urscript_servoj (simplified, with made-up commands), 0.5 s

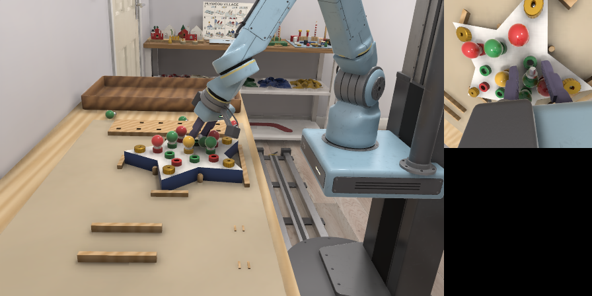R joints -41 30 -7 114 -56 31 110, 521 229 843, 45 -17 -88, -61 -77 -17, 35. Torso joints 408. Base. Camera 492 1129 1181, -4 -92 -38, -100 3 3
servoj([-0.7080, 0.5255, -0.1280, 1.9956, -0.9817, 0.5387, 1.9135])
rq_move(131)
set_torso([0.408])
set_base([0.000, 0.000, 0.0000])

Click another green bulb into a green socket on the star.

servoj([-0.7004, 0.5219, -0.1179, 1.9841, -0.9710, 0.5499, 1.8946])
rq_move(136)
set_torso([0.409])
set_base([0.000, 0.000, 0.0001])
